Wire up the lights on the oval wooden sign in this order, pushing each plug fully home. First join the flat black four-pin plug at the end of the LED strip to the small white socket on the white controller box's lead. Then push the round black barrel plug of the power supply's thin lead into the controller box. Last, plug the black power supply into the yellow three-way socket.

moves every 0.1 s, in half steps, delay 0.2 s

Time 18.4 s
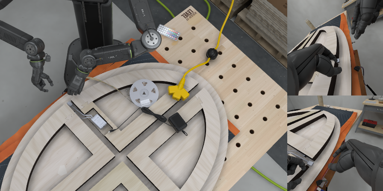C567 R410888421556579474441516421012t512522605i513556605m505537562r491534556l482533550e336845493 L436896421477597499535509593009t513476604i513444605m505463561r492466555l482467550e526854468

L486510537477464511500t500502500
L487510531479468511500
L487512523486476507500
L487518517490484506500
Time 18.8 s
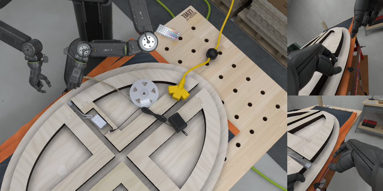C567 R408888420556579474441515421012t512522605i513556605m505537562r491534556l482533550e335845493 L432898428473594479510525596009t513476604i513444606m505464562r492466556l482467550e523862470

L488528509
L488534501
L490536496500500500500
L490534492
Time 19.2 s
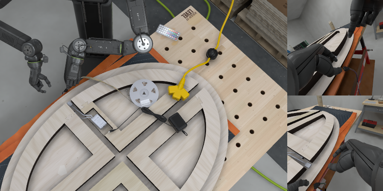C567 R408888420556579474441515421012t512522605i513556605m505537562r491534556l482533550e336845493 L430901431472591469498532595011t513477604i513443606m505464562r492466556l482467550e518868472

L494524494
hold
hold
hold
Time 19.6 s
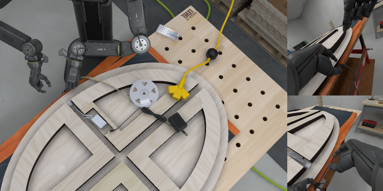C567 R408888420556579474441515421012t512522605i513556605m505537562r491534556l482533550e336845493 L428906430472591469498532595011t513477604i513443606m505464562r492466556l482467550e516870473

L502502502
L500506502
L500510500
L498510500
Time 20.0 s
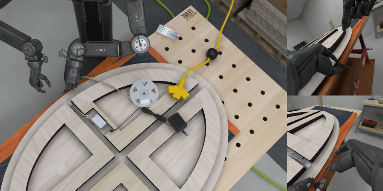C567 R408888420556579474441515421012t512522605i513556605m505537562r491534556l482533550e336845493 L428907429472591469498532595011t513477604i513443606m505464562r492466556l482467550e516871473

L498510500
L498510500
Le496496496
hold
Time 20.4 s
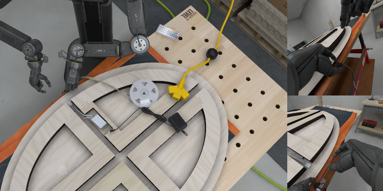C567 R408888420556579474441515421012t512522605i513556605m505537562r491534556l482533550e336845493 L427909429472591469498532595011t513477604i513443606m505464562r492466556l482467550e515871474

L502500500i499500499
Lt500497500i500504499
Lt500495500i500505500
Li500503500
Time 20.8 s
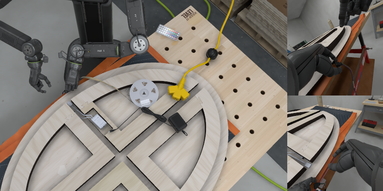C567 R408888420556579474441515421012t512522605i513556605m505537562r491534556l482533550e336845493 L427910429472591469498532595011t513477604i513443606m505464562r492466556l482467550e515871473

Lt500496500i500504500
Lt500498499i500503499
Lt501491497i502510497m500500498r500500498l501500499
Lt502485494i503516494m500500497l501500498
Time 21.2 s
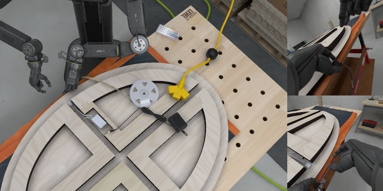C567 R408888420556579474441515421012t512522605i513556605m505537562r491534556l482533550e336845493 L427910429472591469498532595005t513473605i513447606m505464562r492466556l482467550e515871473

Lt502483494i503517494r500500497
Lm500500497l501500498
Lm500500497r500500498l500500498
Lr500500498
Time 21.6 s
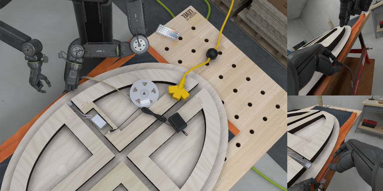C567 R408888420556579474441515421012t512522605i513556605m505537562r491534556l482533550e336845493 L427910429472591469498532595003t513472604i514448605m505463560r492466554l482467548e515871473

Lm500500497r500500498l500500498
hold
Lm500500498r500500498l500499498
Lm500500498r500500498
L500492504
L498478506m500499498r500499498l500499499
L498466506
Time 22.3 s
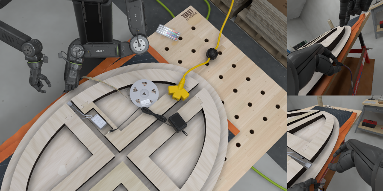C567 R408888420556579474441515421012t512522605i513556605m505537562r491534556l482533550e336845493 L427910429472591469498532595003t513472604i514449605m505463555r492467550l482466544e515871473

L500460504
L502466500504504504500
L504476498512512511500t503484494r499499499
L506484494519518517500
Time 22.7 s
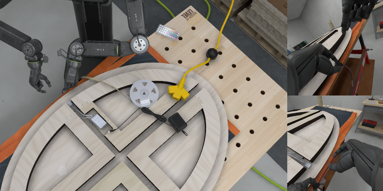C567 R408888420556579474441515421012t512522605i513556605m505537562r491534556l482533550e336845493 L427905429472591469499532595004t513472604i514449605m505462553r492466548l482465543e515870473

L508488492523522521500
R510496506t500501500i500499500 L510486490527524525500
R523494513 L510484490527526527500e550466498
R535490520 L513480489529526527500
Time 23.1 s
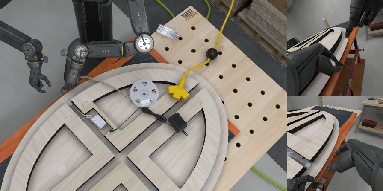C567 R408888420556579474441515421012t512522605i513556605m505537562r491534556l482533550e335845493 L427902428461590482506522597004t513472604i514449605m505462553r491465547l482465543e520867472

R543490524500498498500 L513480489529528527500
R545488524 L513480487529528527500
R547488526 L511480486527526527500
R545488526 L511480486527526527500
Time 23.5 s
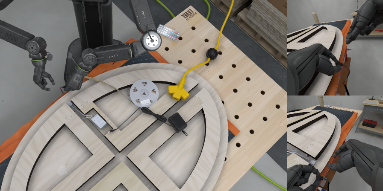C567 R413887422556579474441516420011t512523605i513555605m505537562r491534556l482533550e337845492 L428899427447585504519507598004t513472604i514449605m505462553r491465547l482465543e527861472

R545488526498500498500 L511482486529526527500
R537492520e517494479 L511480486529526527500
R523494513e511492484 L511480482529524527500
L511480482527524527500
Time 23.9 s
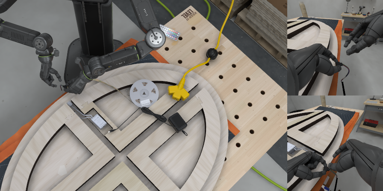C567 R421885426557578474442516420011t512523605i513555605m505537562r491534556l482533550e340847489 L429896426437573526534495594004t513472604i514449605m505462553r491465547l482465543e532854470

L507480484527524527500
L505482488527526527500
L504484492525524525500
L504486494517518521500
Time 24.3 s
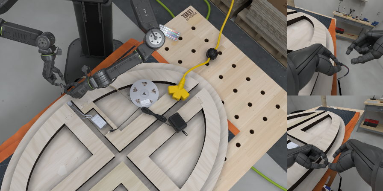C567 R423885427557578474442516420011t512523605i513555605m505537562r491534556l482533550e342846487 L431893423432558546548487587004t513472604i514449605m505462553r491465547l482465543e531853469

L504492498509510512500
L502496502
L502498504502502502500
hold
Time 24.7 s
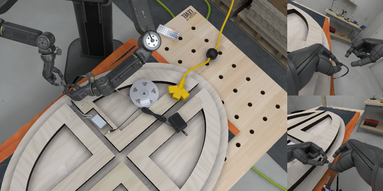C567 R423885427557578474442516420011t512523605i513555605m505537562r491534556l482533550e342845487 L431891422432545557557484580004t513472604i514449605m505462553r491465547l482465543e526860470

hold
hold
L500498502
hold
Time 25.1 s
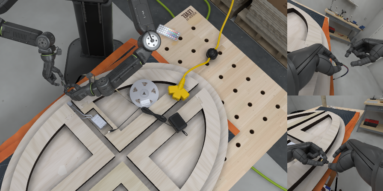C567 R423885427557578474442516420011t512523605i513555605m505537562r491534556l482533550e342845487 L431891422432544558558484580004t513472604i514449605m505462553r491465547l482465543e526860470

hold
hold
hold
hold
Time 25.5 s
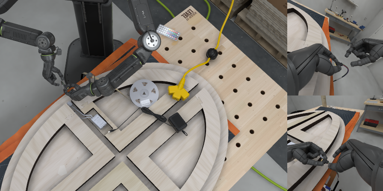C567 R423885427557578474442516420011t512523605i513555605m505537562r491534556l482533550e342845487 L431891422432544558558484580004t513472604i514449605m505462553r491465547l482465543e525860470

hold
hold
hold
hold
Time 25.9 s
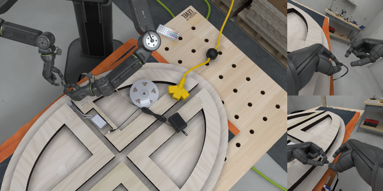C567 R423885427557578474442516420011t512523605i513555605m505537562r491534556l482533550e342845487 L431891422432544558558484580004t513472604i514449605m505462553r491465547l482465543e525860470

hold
hold
hold
hold
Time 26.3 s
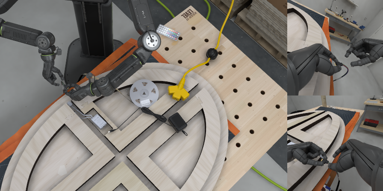C567 R423885427557578474442516420011t512523605i513555605m505537562r491534556l482533550e342845487 L431891422432544558558484580004t513472604i514449605m505462553r491465547l482465543e525860470

hold
hold
hold
hold
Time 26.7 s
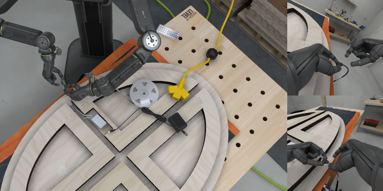C567 R423885427557578474442516420011t512523605i513555605m505537562r491534556l482533550e342845487 L431891422432544558558484580004t513472604i514449605m505462553r491465547l482465543e525860470

hold
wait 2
R506508500500502498500t500503500i500498500
R510514498502506494500t501508498i501493498m500500499r500500499l500500499
R514520497502508490500t500503499i500497499m500500501r500501500l501500500
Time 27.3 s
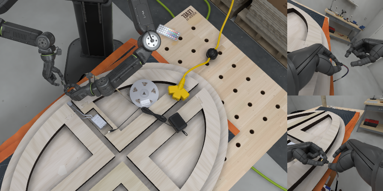C567 R423885427557578474442516420011t512523605i513555605m505537562r491534556l482533550e342845487 L431891422432544558558484580004t513472604i514449605m505462553r491465547l482465543e525860470

R514518497502508490500t500499500i500501500r500501500
R512516497502506494500i499503501m500500501r500500501l500500501
R510512498
R510512498
